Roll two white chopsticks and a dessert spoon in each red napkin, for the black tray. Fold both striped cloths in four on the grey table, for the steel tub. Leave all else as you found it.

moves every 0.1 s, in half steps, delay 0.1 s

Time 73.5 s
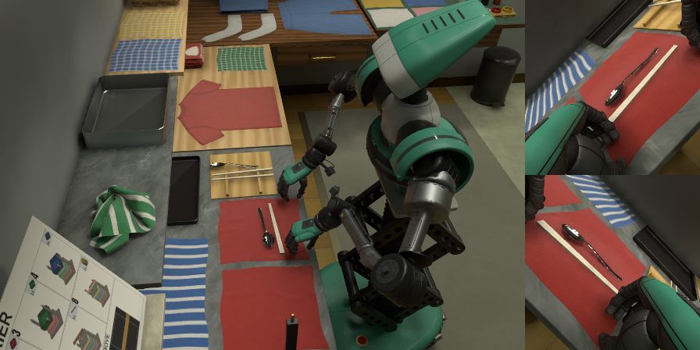C542 R529799549499600500404499471025t515526625i521567625m504567625r487567622l473570609e581743640 L532799494500600500599500489026t515474624i521433625m504433625r488432622l472430609e583729411

R499522486 L490520517
R499520488 L489518515
R501512492 L495510511
R504506498
hold
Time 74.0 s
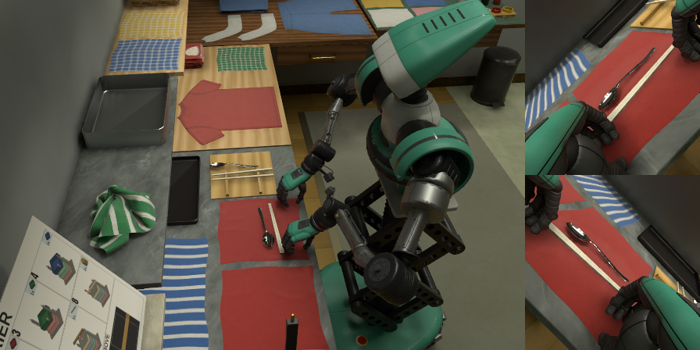C542 R528803546499600500404500471025t515526625i521567625m504567625r487567622l473570609e580746637 L529803497500600500599500489026t515474624i521433625m504433625r488432622l472430609e580732414

L504502500
hold
R502504500 L504504500
R502506500 L502506500
R502508500 L502508500
R502508502 L504508502
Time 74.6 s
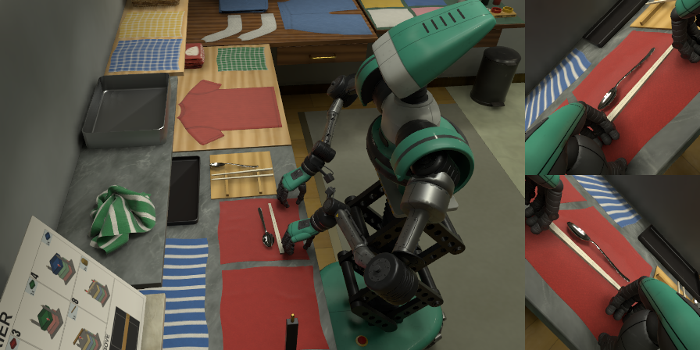C542 R529804546499600500404499471025t515526625i521567625m504567625r487567622l473570609e580746636 L529804497500600500599500489026t515474624i521433625m504433625r488432622l472430609e580733415

R504508502 L504508502
R504508502 L502508500
L502508500
R502508502 L504508500
Rt501499500 L504508500i500499500
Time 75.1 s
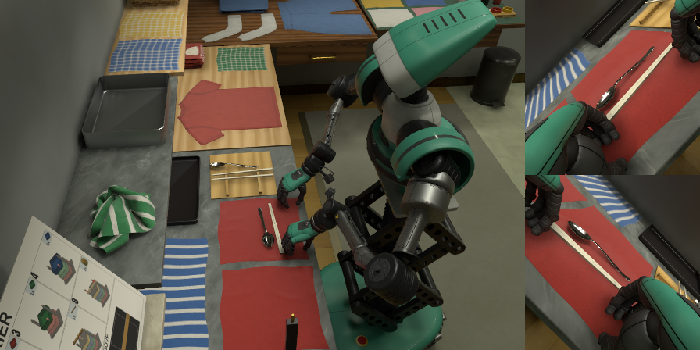C542 R529804546499600500404499471025t515527624i521567625m504567625r487567622l473570609e580746636 L529805498500600500599500489026t515474624i521434625m504433625r488432622l472430609e580733415

hold
Li501498501
Rt501499500 Lm500499501
Rt501501500i500499500m500499500r500499500l500498500 Lt500498500i500500501m500501501r500502500l500502500
Rt501504499m500498499r500494500l500494500 L502508500t500494499i500502500m500501500r500506500l500506500
Rt501509498i500496499m500497499 Lt501487497i500506498m500503499
Rt501514497i500494499m500496499 Lt501485496i500507498m500504499r500505500l500505500
Rt501513496i500493498l500498500 L504506500
R502506502t501514496i500492498m500496499l500498500 Lt500493498i500504499m500502500r500502500
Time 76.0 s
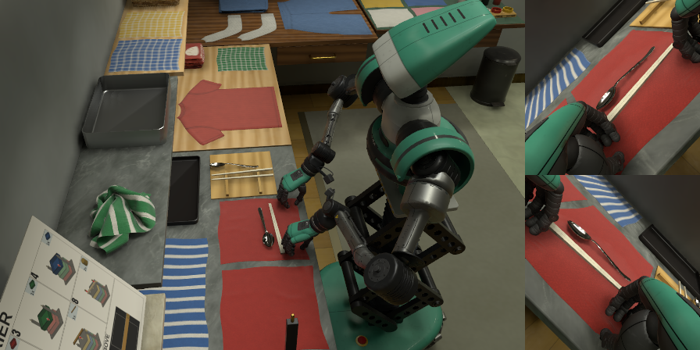C542 R528805546499600500404499471011t516537622i521563624m504563624r487561622l473564609e580746636 L528805498500600500599500489008t516461621i521439624m504437624r488438622l472436609e580733415

R502506502t501508497m500496499r500498500l500497500 L504506498t499511504i500496502m500498502r500497500l501497500
R504500500t500503500 L502500500500500500500
Rt500502500r500497500l500498500 Li500494502m499496502
Ri500496500m500498500l500498500 Li500496501
Rt500503499r500498500l500498500 Lt500502500
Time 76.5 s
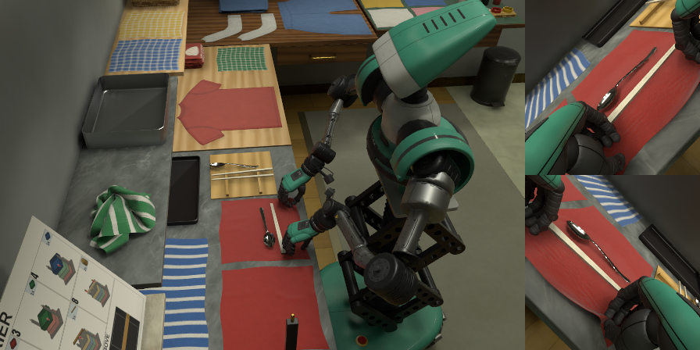C542 R529805546499600500404499471000t516544620i521558623m504559623r487559622l473561609e580746636 L529805498500600500599500489017t515469624i521437625m504437625r488436622l473434609e580733415

Rt500504499i500495499m500498500r500498500l500498500 Lm500498501
Rt500502500i500497499r500497500l500498500 Li500498500
Rt501505499i500495499m500498500l500498500
Rt502516493i499489496m501494498
Rt504525486i499483493m501491497l500498500 Li501500500
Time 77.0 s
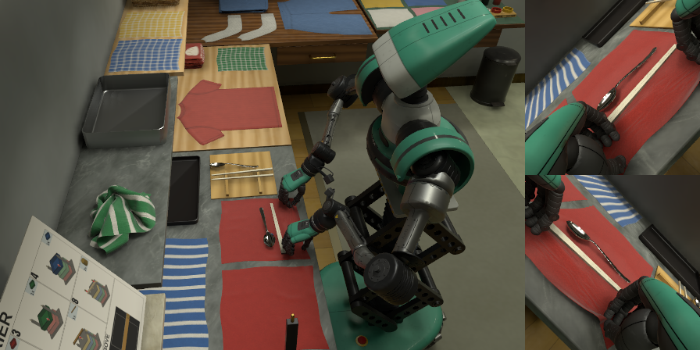C542 R529805546499600500404499471000t516544621i521557624m504558624r487555622l473558609e580746636 L529804498500600500599500489020t515471624i521435625m504436625r488436622l473434609e580733415

Rt504526485i499482492r500498500 Li500501500
Rm500492497l500498500
Rl500498500
Rt503523486i496482492m500492496r500498499l500498500
Rt504521488i495482492l500498500
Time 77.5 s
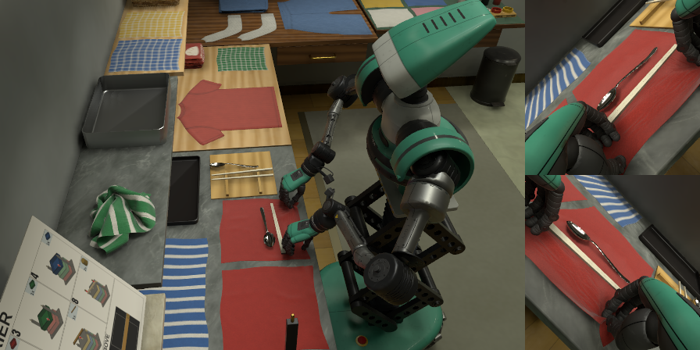C542 R528805546499600500404499471000t515554617i525556624m504552622r487553622l473555609e580746636 L528805498500600500599500489020t515470624i521436625m504436625r488436622l473434609e580733415

Rt504514492m501494498r500498500
Rt504510495
Rt501479510i501508503m500504503l500499500 Lt500499500m500499501r500501500l500501500
Rt502484510i501503503m501499502r500495500l500495500 L504506500500500502500t500497499i500501500m500501500r500505500l500505500
Rm501498502r500498500l500498500 L502500500500500500500t500492498i500504499m500502499r500506500
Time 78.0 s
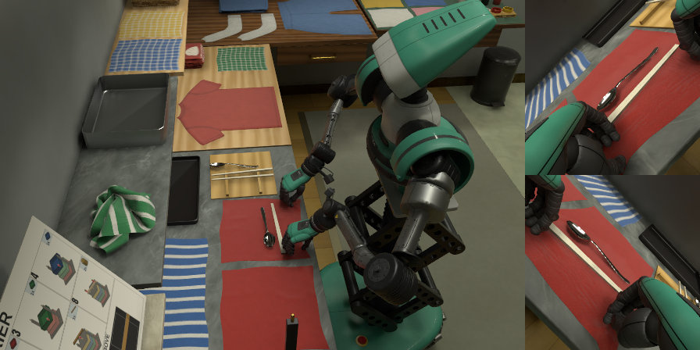C542 R528805546499600500404499471000t513559615i521552623m503552624r487551622l473553609e580746636 L528805498500600500599500489019t515470624i521436625m504436625r488436622l473434609e580733415

Rt501485509i500500502m501496501r500496500l500496500 Lt501488497i500506499m500503499l500504500
Rt501488507i499497500m500495500
Ri499495500 Li500503499l500501500
Ri499494499 Lt500497499i500502499m500502500r500501500l500502500
Ri499493498m501497499 Lt499510503i500496501m500498501r500495500l500496500
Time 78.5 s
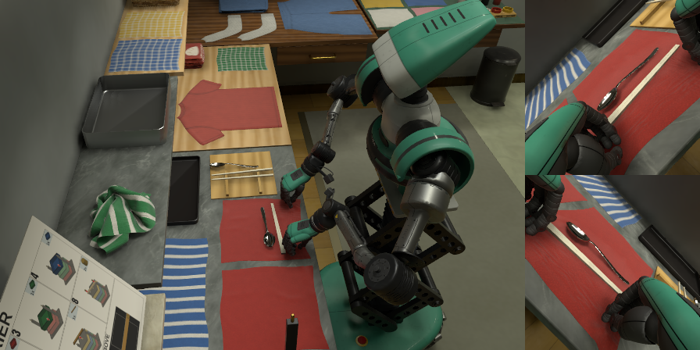C542 R528804546499600500404499471000t514558620i522554627m503549626r487547622l473549610e580746636 L528804497500600501599500489003t516458621i521442624m504439624r488442622l473439609e580733415

Rt503501499i498489496m502493497 Lt499511503i500495502
Rt504515491i496481491m502490494
Rt506524484i496476488m502487493
Rt505523485i495479489 L502504500t500500501i500501500m500502500r500501500l500501500
Rt505521486i495483491 L502506500t500499500
